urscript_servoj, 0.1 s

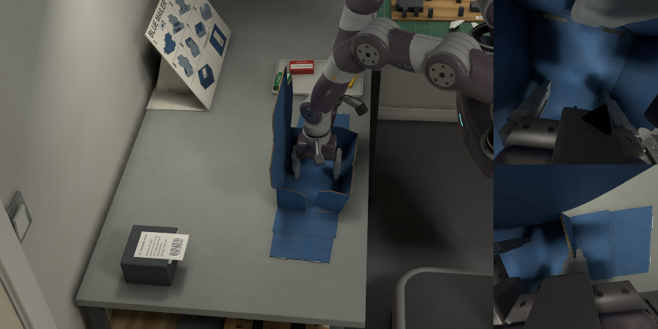R joints -8 44 44 77 13 2 -3, 473 -131 45, 22 4 -98, -3 -100 -4, 4. L joints -26 74 8 73 0 26 -66, 470 -17 15, 0 0 -100, -100 4 0, 93. Torso joints 809. Base. Camera 372 1323 1321, 15 -71 -68, -99 -14 -7
servoj([-0.1319, 0.7754, 0.7730, 1.3412, 0.2310, 0.0357, -0.0606]) # right
rq_move(245) # right
servoj([-0.4622, 1.2874, 0.1359, 1.2739, 0.0066, 0.4462, -1.1562]) # left
rq_move(3) # left
set_torso([0.809])
set_base([0.000, 0.000, 0.0000])

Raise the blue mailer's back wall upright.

servoj([-0.1265, 0.8069, 0.7668, 1.2916, 0.2421, 0.0681, -0.0685]) # right
rq_move(243) # right
servoj([-0.4609, 1.3122, 0.1397, 1.2589, 0.0143, 0.4307, -1.1650]) # left
rq_move(1) # left
set_torso([0.808])
set_base([0.000, 0.000, 0.0001])
